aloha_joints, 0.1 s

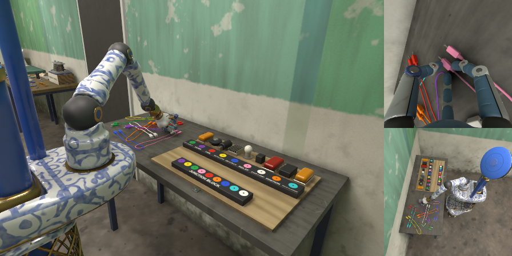R joints -37 57 -7 93 -107 17 -44, 644 260 17, 66 0 -75, -75 -1 -66, 21, tips 0 -20 147, 15 8 146, -16 8 146. Torso joints 576. Base. Camera -210 -762 558, 65 66 -37, 71 -70 1
[-0.639, 0.998, -0.114, 1.627, -1.860, 0.303, -0.761, 0.15, 0.000, -0.020, 0.147, 0.015, 0.008, 0.146, -0.016, 0.008, 0.146, 0.576, 0.000, 0.000, 0.000]

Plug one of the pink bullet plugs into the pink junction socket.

[-0.627, 0.992, -0.110, 1.630, -1.894, 0.294, -0.751, 0.20, 0.000, -0.020, 0.146, 0.019, 0.013, 0.149, -0.019, 0.013, 0.148, 0.576, 0.000, 0.000, 0.000]
